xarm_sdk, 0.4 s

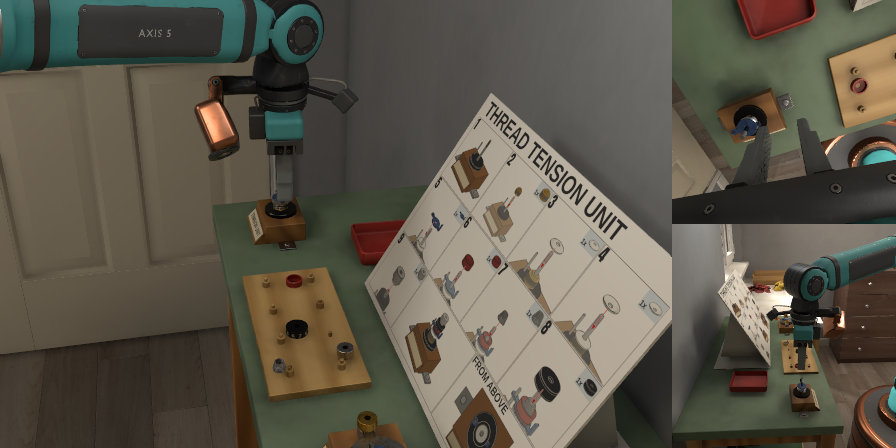R 521 454 99, 0 0 -100, 18 -98 0, 29. Camera 664 -532 616, -6 86 -50, 100 8 2
arm.set_servo_cartesian([520.5, 453.9, 98.5, -179.8, 0.1, 10.6])
arm.set_gripper_position(228)

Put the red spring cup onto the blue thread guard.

arm.set_servo_cartesian([545.3, 354.7, 62.7, -180.0, 0.2, -7.3])
